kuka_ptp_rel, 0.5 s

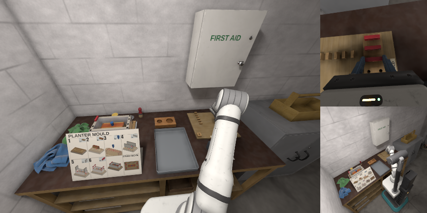R joints 31 47 87 -50 39 99, 582 -436 54, -2 -56 -83, -100 3 0, 51. Torso joints 477. Base. Head -5 36. Camera 11 142 704, 81 -7 -59, -9 -100 0

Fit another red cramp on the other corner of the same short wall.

PTP_REL {A1 -0.25, A2 -2.02, A3 0.72, A4 1.13, A5 0.44, A6 -2.14}
GRIP(41.8)
